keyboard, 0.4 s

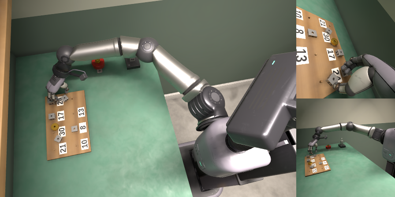R -324 848 396, 0 100 0, -71 0 -71, 33, tips 13 16 104, 20 62 105, 5 62 105, -9 34 55. Base. Camera 902, 4 91 41, 100 -5 0

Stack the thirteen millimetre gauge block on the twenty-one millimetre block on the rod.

> d2 w1 x1
